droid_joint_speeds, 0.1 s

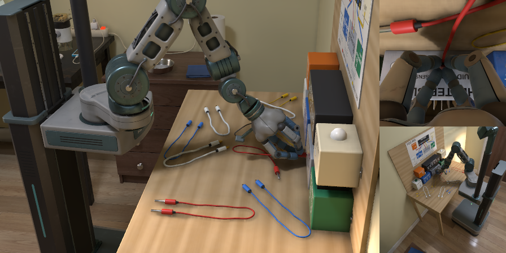R joints 38 -63 32 132 16 -25 -23, 639 13 830, 70 5 -71, 44 75 50, 6, tips 0 -16 158, 16 0 158, 0 10 156, -12 0 155. Torso joints 561. Base. Camera 676 -1212 1551, -24 85 -47, 97 25 -5

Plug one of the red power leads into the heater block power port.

[-0.01, 0.04, 0.03, -0.08, -0.03, 0.04, -0.05, 1.00, 0.000, 0.000, 0.000, 0.000, 0.000, 0.000, 0.000, 0.000, 0.000, 0.000, 0.000, 0.000, 0.000, 0.000, 0.000, 0.00]
